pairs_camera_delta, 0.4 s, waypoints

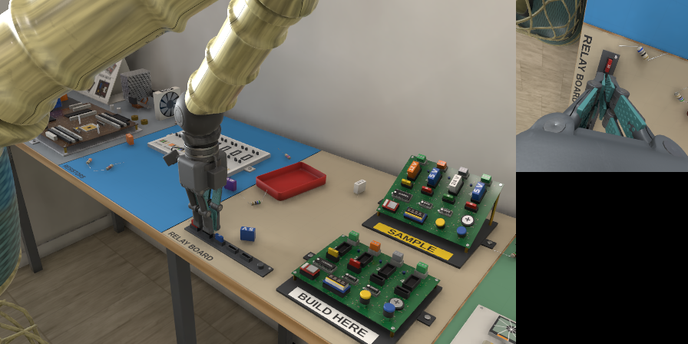R -103 97 933, 0 89 47, 68 -34 65, 4. Base. Camera 556, 0 -89 -46

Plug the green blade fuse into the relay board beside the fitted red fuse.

position x=+30 y=-26 z=-36 rotation rx=-0.2 ry=-0.3 rz=-0.5 grip=-4 | base forward=+1 left=+0 turn_left=+0.0
